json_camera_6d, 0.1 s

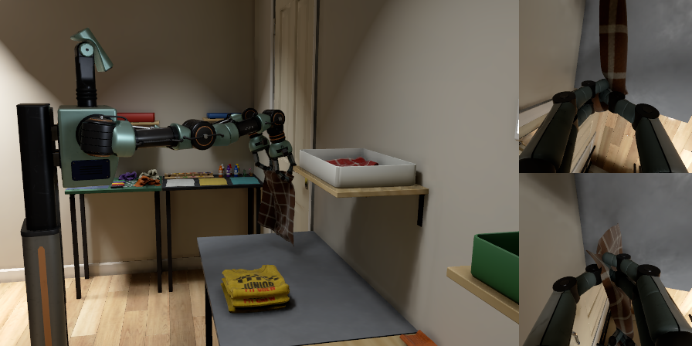R 106 15 1774, 24 92 31, -93 31 -18, 0, tips 0 -2 145, 12 4 146, -12 3 147. L 37 -14 1932, 34 94 6, -89 34 -29, 0, tips 0 0 143, 12 -4 147, -12 -4 147. Base. Camera 1413, 1 -98 -18
{"right": {"position": [0.106, 0.015, 1.774], "rotation": [0.265, 0.241, -0.934, -0.933, 0.310, -0.185], "gripper": 0.000, "thumb": [0.000, -0.002, 0.145], "index": [0.012, 0.004, 0.146], "middle": [-0.012, 0.003, 0.147]}, "left": {"position": [0.037, -0.014, 1.932], "rotation": [0.290, -0.049, -0.956, -0.895, 0.341, -0.289], "gripper": 0.000, "thumb": [0.000, 0.000, 0.143], "index": [0.012, -0.004, 0.147], "middle": [-0.012, -0.004, 0.147]}, "base": [0.000, 0.000, 0.000]}

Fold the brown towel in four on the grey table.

{"right": {"position": [0.107, 0.015, 1.775], "rotation": [0.265, 0.240, -0.934, -0.933, 0.310, -0.185], "gripper": 0.000, "thumb": [0.000, 0.023, 0.129], "index": [0.012, -0.015, 0.136], "middle": [-0.012, -0.019, 0.135]}, "left": {"position": [0.037, -0.013, 1.933], "rotation": [0.288, -0.049, -0.956, -0.895, 0.342, -0.287], "gripper": 0.000, "thumb": [0.000, -0.021, 0.129], "index": [0.012, 0.016, 0.136], "middle": [-0.012, 0.017, 0.135]}, "base": [0.044, 0.001, -0.001]}
